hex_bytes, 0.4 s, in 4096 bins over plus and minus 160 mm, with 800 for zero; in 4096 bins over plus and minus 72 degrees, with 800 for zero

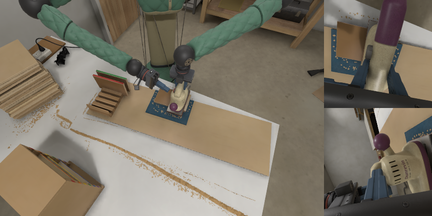R 5 696 504, 81 22 -54, -18 98 13, 0. L 78 709 534, 1 100 -1, 93 -1 -36, 34. Base. Camera 1669, -3 87 49, 100 3 0

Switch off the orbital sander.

81481978D800800800FF1800798805800800800C72800800800
